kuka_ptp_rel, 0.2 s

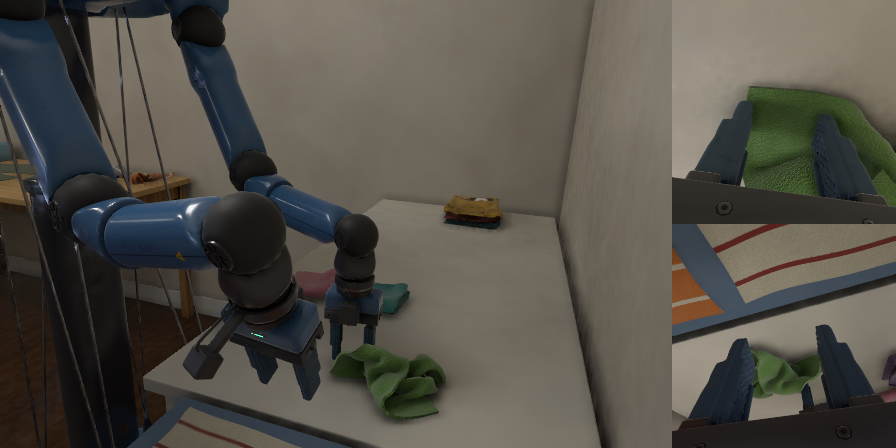R joints 14 34 69 23 -110 -97, 607 -266 952, -3 39 -92, -100 1 4, 50. L joints -22 30 56 0 -85 -57, 571 15 822, 1 -1 -100, 98 18 1, 48. Torso joints 736. Base. Camera 866 -692 1287, -41 87 -28, 90 43 2

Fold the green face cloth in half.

R: PTP_REL {A1 -0.01, A2 0.13, A3 -0.32, A4 -0.03, A5 0.14, A6 -0.05}
L: PTP_REL {A1 0.05, A2 0.24, A3 -0.93, A4 0.01, A5 0.65, A6 -0.06}
